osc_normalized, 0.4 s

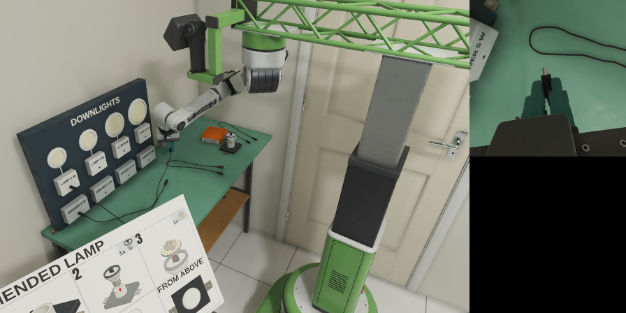R 768 13 137, 19 -25 -95, -73 -69 3, 11. Base. Camera -165 960 961, 44 -71 -55, -84 -54 2

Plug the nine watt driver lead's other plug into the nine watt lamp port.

[-0.014, 0.229, 0.202, 0.036, 0.005, 0.414, 1.00, 0.000, 0.000, 0.000]
